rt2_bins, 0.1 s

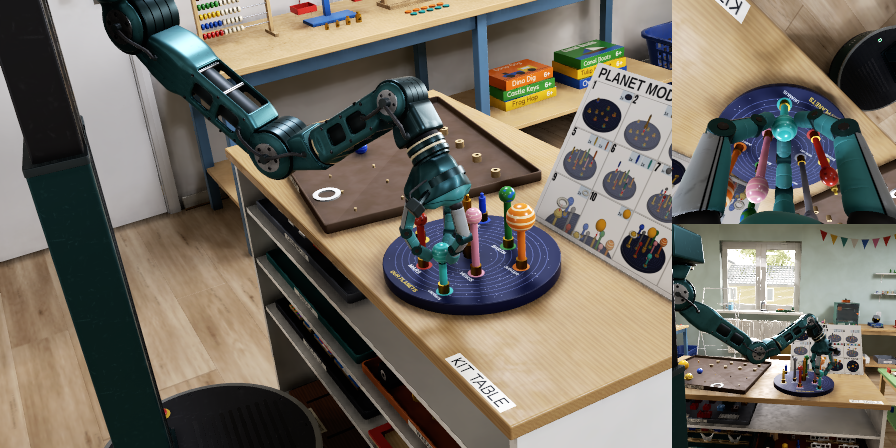R 422 -463 98, 0 0 -100, -28 96 0, 27, tips 0 -21 152, 20 11 152, -19 11 151. Base. Camera -9 -1519 755, 22 86 -46, 94 -31 -12

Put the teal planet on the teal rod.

0 128 128 128 128 128 128 234 128 128 128 128 128 128 128 128 128 128 128 128
